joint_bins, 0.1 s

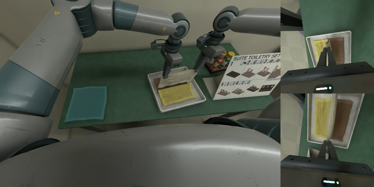R joints 107 67 -115 117 97 -84 -49, 476 -401 178, -13 -1 -99, 98 12 -13, 10. L joints 95 -9 -99 89 -78 79 13, 451 -200 178, -13 -2 -99, 98 13 -13, 7. Torso joints 744. Base. Head -7 63. Camera 117 -11 648, 45 -5 -89, -12 -99 0

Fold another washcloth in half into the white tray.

125 126 128 125 128 130 127 10 125 128 127 124 128 128 124 15 128 128 128 128 128 128
